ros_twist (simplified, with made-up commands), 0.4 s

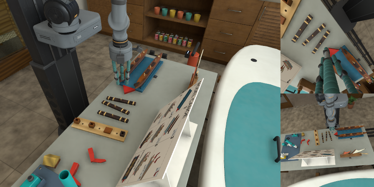R 388 -27 113, 0 0 -100, -100 0 0, 35. Base. Camera 769 -628 685, -31 66 -68, 90 44 2

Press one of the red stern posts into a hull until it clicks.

twist: {linear: {x: 0.064, y: -0.233, z: -0.017}, angular: {x: 0.01, y: 0.00, z: 0.01}}
gripper: {position: 0.035}
cmd_vel: {linear: {x: 0.000, y: 0.000}, angular: {z: 0.000}}
